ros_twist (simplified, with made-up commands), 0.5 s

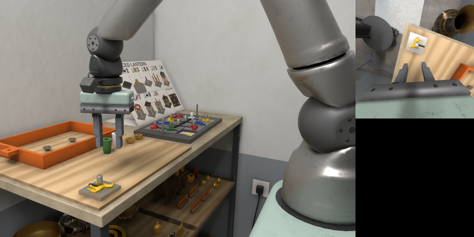R 493 72 113, 0 0 -100, 92 40 0, 36. Base. Camera 52 559 328, 46 -86 -24, -88 -47 1

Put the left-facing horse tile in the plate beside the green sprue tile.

twist: {linear: {x: -0.018, y: 0.083, z: -0.055}, angular: {x: 0.00, y: 0.00, z: 0.01}}
gripper: {position: 0.036}
cmd_vel: {linear: {x: 0.000, y: 0.000}, angular: {z: 0.000}}
